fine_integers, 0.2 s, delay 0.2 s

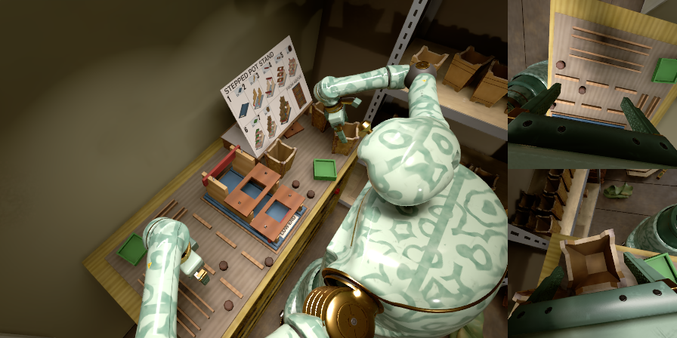R 335 -432 934, -46 -21 -87, -41 91 0, 110. L 425 332 1005, 0 0 -100, 100 0 0, 110. Base. Camera 148 371 1739, 37 -44 -82, -79 -61 -3
33471,-43208,93429,5541,-25674,1471,10984,42450,33179,100482,-22252,-22157,-29,11000,0,0,0

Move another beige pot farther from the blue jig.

32933,-43499,92287,5551,-25693,1477,10985,42454,33207,100468,-22251,-22166,-34,11000,-10,-10,0
